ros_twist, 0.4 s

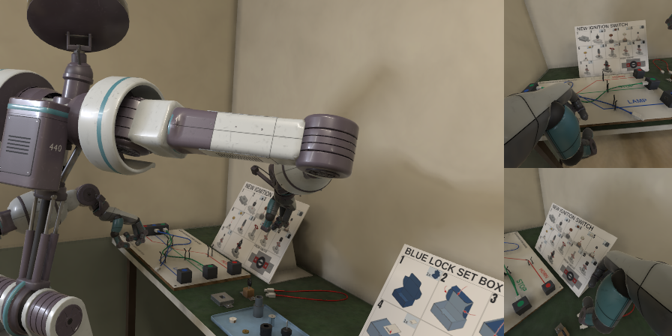R 496 -395 1008, -5 32 -95, 99 -12 -9, 11, tips 24 36 134, 26 80 135, 9 54 93. L 481 133 853, -13 -43 -90, -94 35 -4, 10, tips 24 -37 134, 26 -79 135, 8 -54 93. Base. Camera -975 -980 1481, 90 41 -17, 42 -91 6

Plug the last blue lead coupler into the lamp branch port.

right_twist: {linear: {x: 0.000, y: 0.000, z: 0.000}, angular: {x: 0.00, y: 0.00, z: 0.00}}
right_gripper: {position: 0.011}
right_thumb: {thumb_x: 0.000, thumb_y: 0.000, thumb_z: 0.000}
right_index: {index_x: 0.000, index_y: 0.000, index_z: 0.000}
right_middle: {middle_x: 0.000, middle_y: 0.000, middle_z: 0.000}
left_twist: {linear: {x: 0.002, y: -0.150, z: 0.059}, angular: {x: 0.05, y: 0.04, z: -0.72}}
left_gripper: {position: 0.009}
left_thumb: {thumb_x: 0.000, thumb_y: 0.000, thumb_z: 0.000}
left_index: {index_x: 0.000, index_y: 0.000, index_z: 0.000}
left_middle: {middle_x: 0.000, middle_y: 0.000, middle_z: 0.000}
cmd_vel: {linear: {x: 0.000, y: 0.000}, angular: {z: 0.000}}
